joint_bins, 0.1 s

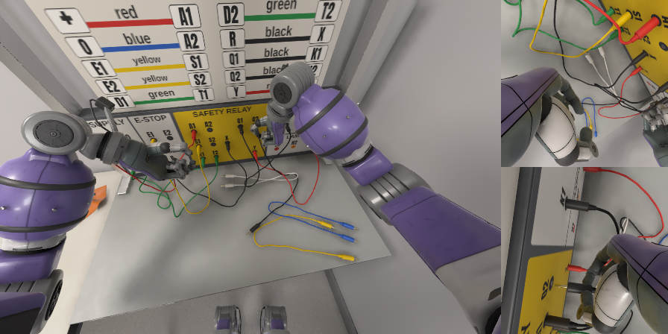R joints 71 19 -44 97 47 -102 155, 546 -17 1001, 33 71 -62, -4 -65 -76, 1, tips 14 35 106, 19 56 107, 6 45 63, -10 43 56. L joints 32 37 3 123 88 -96 134, 398 131 1062, 12 -99 -7, -5 -7 100, 11, tips 17 -28 107, 17 -66 108, 7 -43 74, -10 -40 66. Torso joints 479. Base. Head 0 52. Camera 137 0 1363, 62 0 -79, 0 -100 0

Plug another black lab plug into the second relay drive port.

128 128 128 126 128 129 127 0 128 128 128 128 128 128 128 128 128 128 128 128 128 128 128 128 128 128 128 30 128 128 128 128 128 128 128 128 128 128 128 128 128 128 128 128 128 128
